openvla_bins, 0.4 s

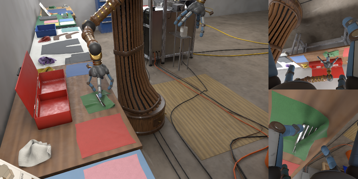R -227 -8 1388, 8 89 46, 99 -11 5, 80, tips 0 -50 179, 146 0 157, 0 50 179, -146 0 158. L 385 -436 1419, -31 82 47, 70 54 -47, 195, tips 0 110 179, 146 0 157, 0 -110 179, -146 0 157. Base. Camera 1599, -3 -86 -51

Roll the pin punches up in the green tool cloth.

125 132 126 125 81 104 113 128 125 128 128 128 128 128 130 128 128 128 128 128 128 128 128 128 128 255 128 128 128 128 128 128 128 128 128 128 128 128 128 128 128
